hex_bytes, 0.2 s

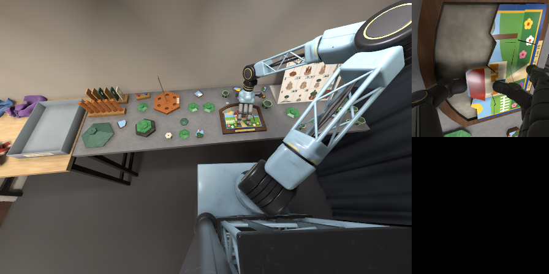R 245 768 584, -4 97 -23, -2 -23 -97, 44, tips 0 -35 158, 30 96 175, 0 33 161, -30 96 175. Base. Head -2 63. Camera 804, 0 89 45, 100 0 0

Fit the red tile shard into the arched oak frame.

8007F4830800800800CEE80080080080080E7F880080080080080E7F9800800800800800
